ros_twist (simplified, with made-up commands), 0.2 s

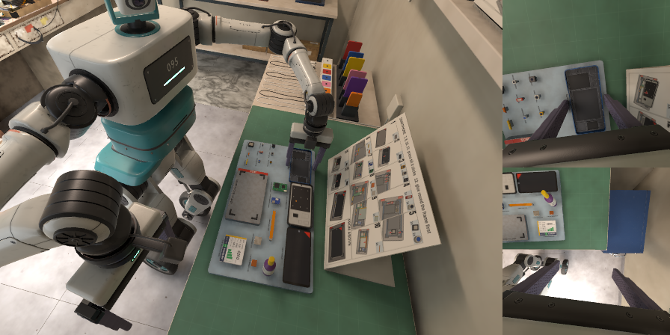R 338 -434 1014, 0 0 -100, 0 -100 0, 128. L 529 134 824, 0 0 -100, 98 19 0, 87. Base. Camera 530 -505 1505, -18 62 -77, 93 35 6

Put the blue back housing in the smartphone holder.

right_twist: {linear: {x: 0.000, y: 0.000, z: 0.000}, angular: {x: 0.00, y: 0.00, z: 0.00}}
right_gripper: {position: 0.128}
left_twist: {linear: {x: 0.000, y: 0.000, z: 0.000}, angular: {x: 0.00, y: 0.00, z: 0.00}}
left_gripper: {position: 0.073}
cmd_vel: {linear: {x: 0.000, y: 0.000}, angular: {z: 0.00}}
